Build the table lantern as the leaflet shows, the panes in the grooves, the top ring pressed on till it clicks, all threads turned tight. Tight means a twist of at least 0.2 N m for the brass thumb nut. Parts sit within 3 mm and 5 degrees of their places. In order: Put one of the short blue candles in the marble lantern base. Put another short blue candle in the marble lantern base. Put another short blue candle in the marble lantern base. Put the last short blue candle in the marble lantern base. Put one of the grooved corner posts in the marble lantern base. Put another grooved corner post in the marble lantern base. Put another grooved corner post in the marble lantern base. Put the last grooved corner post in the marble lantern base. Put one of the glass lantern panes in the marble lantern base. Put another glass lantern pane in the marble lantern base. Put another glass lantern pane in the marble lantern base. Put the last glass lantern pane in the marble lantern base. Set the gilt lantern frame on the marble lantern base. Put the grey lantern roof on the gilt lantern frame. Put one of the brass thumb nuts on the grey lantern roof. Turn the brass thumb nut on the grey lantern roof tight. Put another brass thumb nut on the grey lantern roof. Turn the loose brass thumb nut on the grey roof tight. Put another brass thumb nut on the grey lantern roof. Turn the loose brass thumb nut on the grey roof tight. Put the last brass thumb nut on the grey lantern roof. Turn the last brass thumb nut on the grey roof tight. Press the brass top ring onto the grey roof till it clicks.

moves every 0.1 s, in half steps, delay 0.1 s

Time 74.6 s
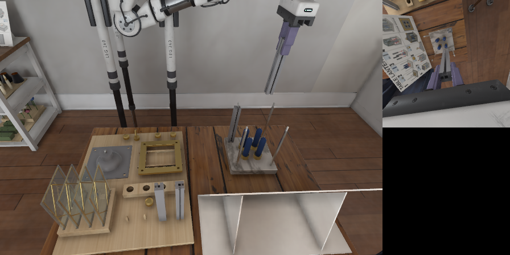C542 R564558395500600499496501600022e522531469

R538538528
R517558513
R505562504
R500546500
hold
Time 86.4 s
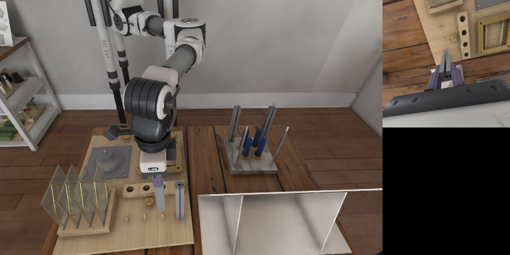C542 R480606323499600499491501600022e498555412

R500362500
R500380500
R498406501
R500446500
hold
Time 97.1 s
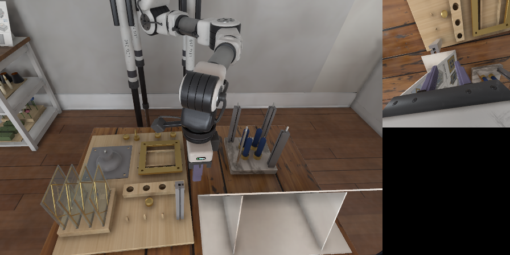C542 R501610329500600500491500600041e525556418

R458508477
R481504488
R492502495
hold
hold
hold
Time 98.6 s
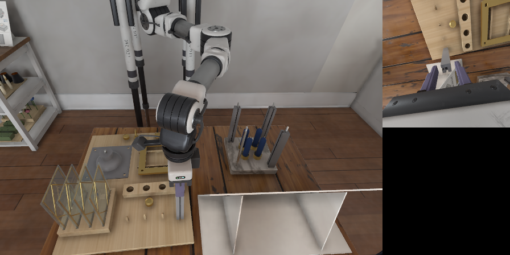C542 R493619324500600499490501600041e518560411

R500538500
R500522500
R500510500
hold
R500500500500500500460
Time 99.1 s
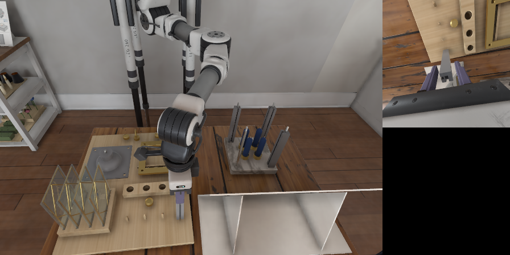C542 R493626324500600499489501599041e518564411

hold
hold
hold
hold
hold
hold
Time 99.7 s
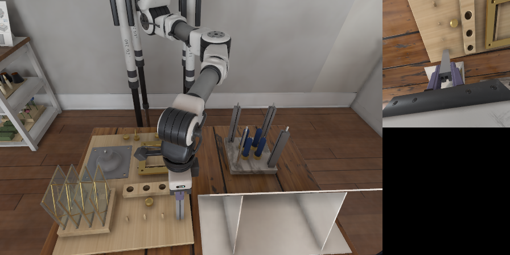C542 R493626324500600499489501599022e518564411

hold
R500482500
R501462502
R500442500
R501432502
R504412502500498500500
R509392506500494500500
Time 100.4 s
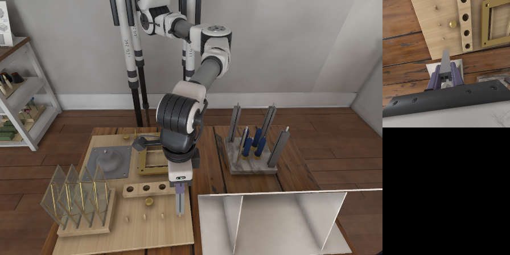C542 R493616324499600499489501599022e518559412

R519380516500484500500
R532382530500472500500
R553396548500456500500
R568412561502444499500
R580428573500434500500
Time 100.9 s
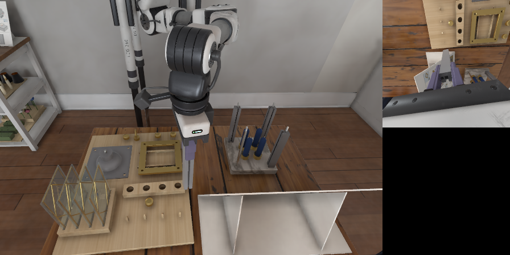C542 R499588330500600499471501596022e521545417

R583440578500426500500
R588446582500424500500
R588448582500424500500
R588448582500424500500e542476580
R587448580500424500500e534476578
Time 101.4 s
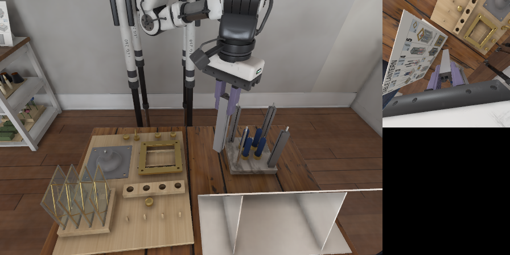C542 R520573349500600498420501560022e535536437

R582452576501428502500
R575458569501434502500
R558478553502450499500
R539504537502466499500
R520534518500482500500
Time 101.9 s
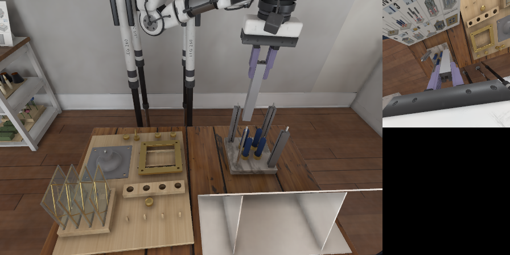C542 R540562367500600499400500505022e542530454

R509550506
R501538502
R500516500
hold
R500500500
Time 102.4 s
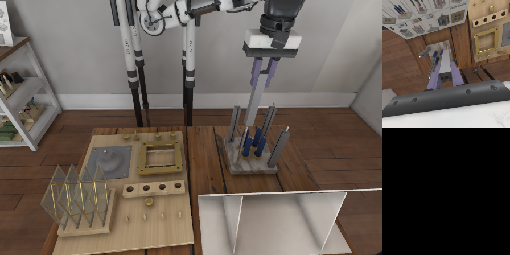C542 R543570369500600499400500497022e544533458

hold
hold
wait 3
R499508503
R498518504
R499522503
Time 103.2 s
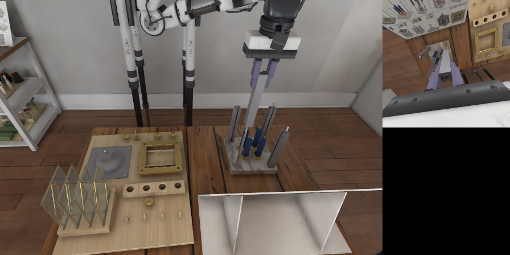C542 R543572369500600499400500497022e545534458

R500516500
R500510500
hold
hold
R502494499
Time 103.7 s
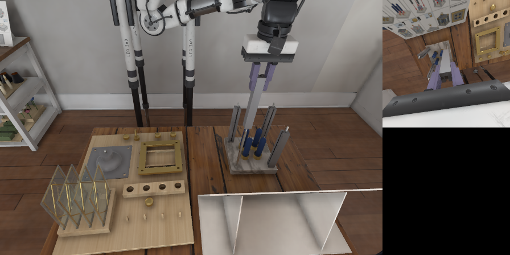C542 R543574370500600498400500497022e545535459

R502480499
R500476500
R498484501
hold
hold
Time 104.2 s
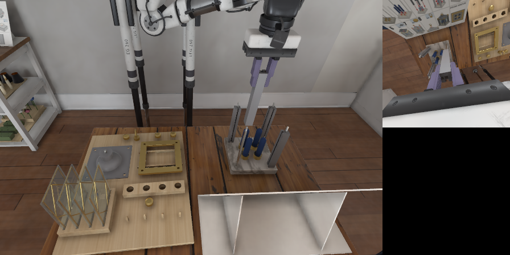C542 R543570370500600499400500497022e545533458

hold
hold
R500498500
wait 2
R500508500
R500518500500498500500
R500524500
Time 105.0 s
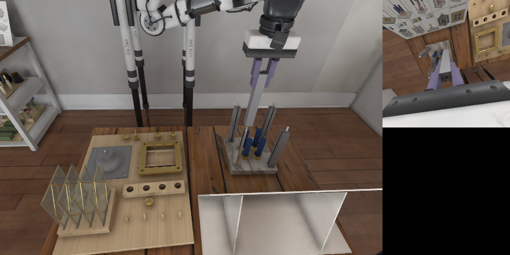C542 R543572370500600499400500497022e545534458

R500518500
R500510500
hold
hold
R502494499
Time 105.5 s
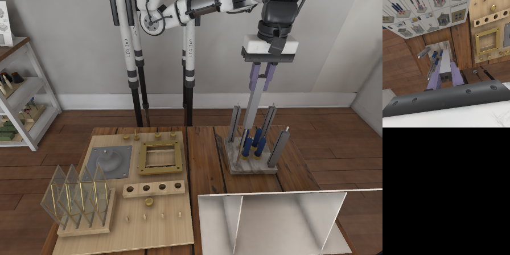C542 R543574370500600499400500496022e545535459

R500480500
R500476500
hold
R500494500
hold
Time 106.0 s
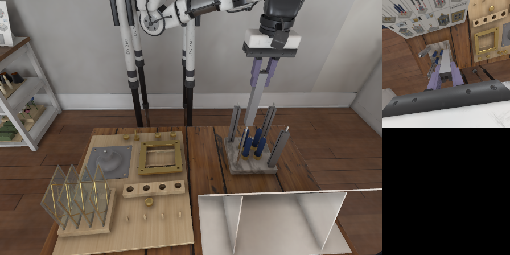C542 R543571370500600499400500496022e544533458

hold
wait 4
R500510500
R500520500498502501500
R500524500
R500518500
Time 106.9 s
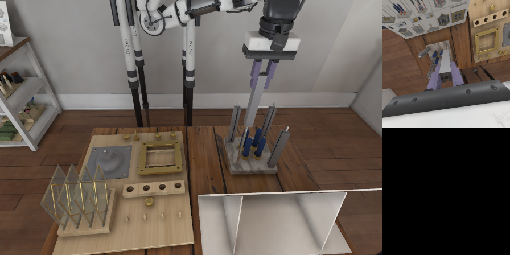C542 R543572370500600499400500497022e545534459

R498510501
hold
hold
hold
R500522500
R500550500
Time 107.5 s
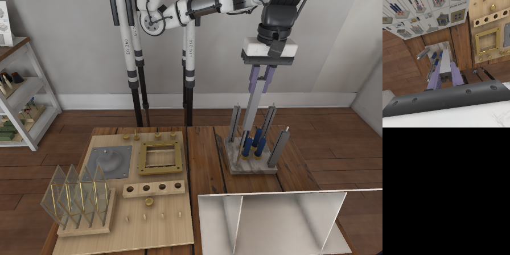C542 R543575370499600498400499497022e546536459

R502578499
R500592500
R500598500
R500600500
R500600500
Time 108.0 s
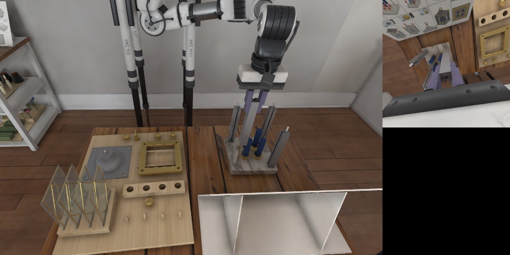C542 R543594369499600498400499497022e548545461

R500602500
R499590503
R499574503
R499554503500500500500
R499536503
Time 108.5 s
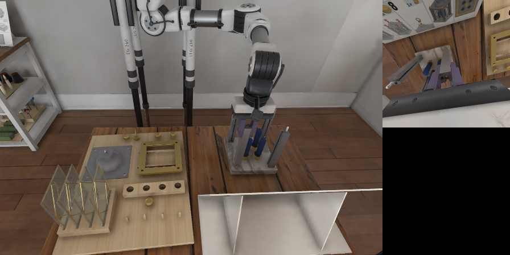C542 R543617369499600498400499497022e550555461

R499516503
hold
hold
R501504502500500500516
hold
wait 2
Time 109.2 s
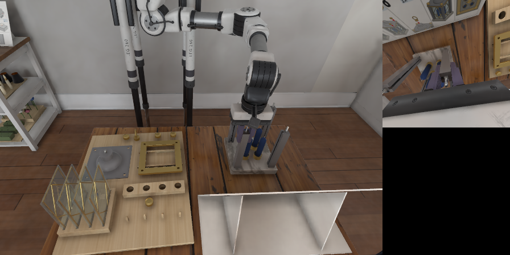C542 R543622369499600498400499497022e550558460

R501502502
hold
hold
hold
hold
R500474500
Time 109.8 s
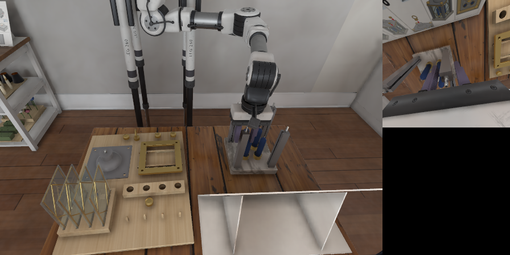C542 R543622370499600498400499497038e550558461

R500444500
R500412500
R497402499500500500484
R484414493
R464442487
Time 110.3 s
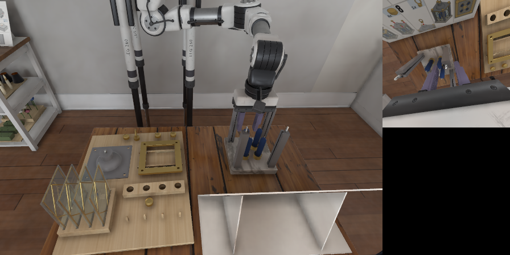C542 R543607370500600498400500497038e550550461

R434476473500498500500
R408498460
R389512453500498500500
R381516451500498500500
R375516450500498500500
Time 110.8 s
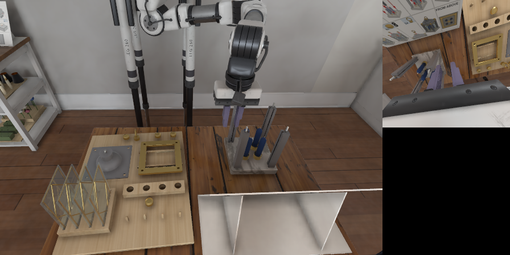C542 R525601363500600498400500496022e546546452

R374514448500498500500e460510416
R375514450500498500500
R377516449501496502500
R377516449
R375514450500498500500
